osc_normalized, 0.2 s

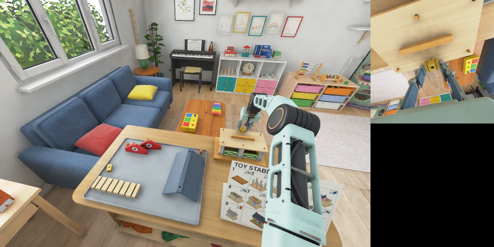R 795 -51 180, 34 1 -94, -2 100 0, 43. Base. Camera 3 154 811, 75 17 -63, 22 -98 0

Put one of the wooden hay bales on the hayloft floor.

[-0.002, -0.001, -0.027, 0.000, 0.000, 0.000, 0.50, 0.000, 0.000, 0.000]
